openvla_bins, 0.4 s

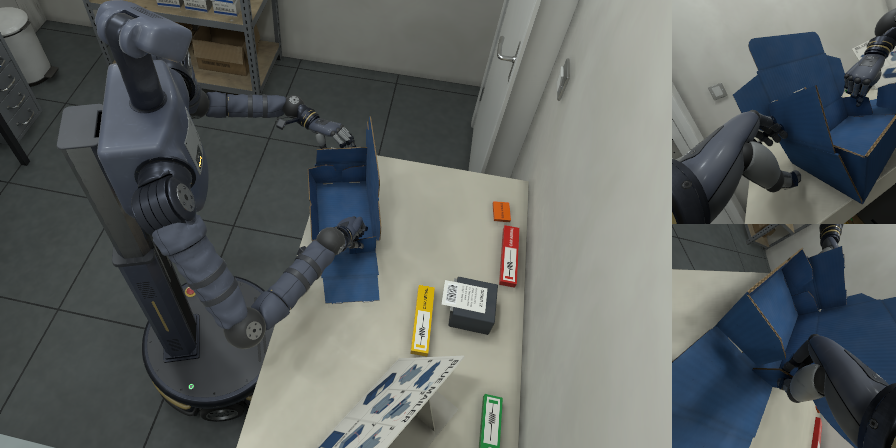R 65 56 1672, 51 47 72, -6 -81 58, 0, tips 10 41 123, 17 51 126, 6 45 63, -11 43 56, -22 42 51. L 10 -212 1829, 41 87 27, -71 12 70, 56, tips 15 -11 125, 21 -81 126, 4 -83 126, -12 -83 122, -27 -84 109. Base. Camera 1437, 1 -59 -81

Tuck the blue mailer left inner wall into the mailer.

128 128 128 128 128 128 0 128 128 128 128 128 128 128 128 128 128 128 128 128 128 128 130 137 115 148 168 150 150 128 128 128 129 127 128 128 128 128 128 128 128 128 128 128 128 128 128
